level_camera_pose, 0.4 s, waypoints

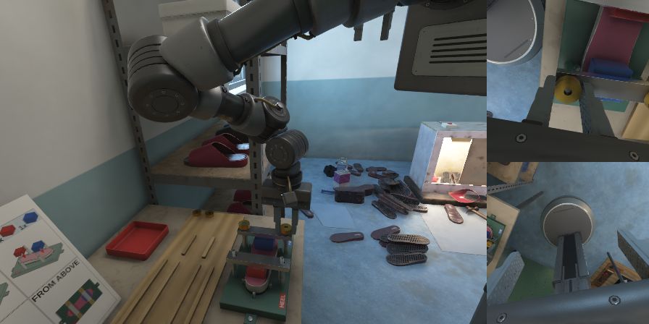R 382 -49 799, 0 100 0, 88 0 48, 110. L 85 386 492, 0 100 1, -95 0 31, 28. Base. Camera 488, -2 38 92, 100 6 0
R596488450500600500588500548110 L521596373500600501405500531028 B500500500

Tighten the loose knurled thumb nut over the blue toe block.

R595488450500600500588500548110 L521596373500600501474499597019
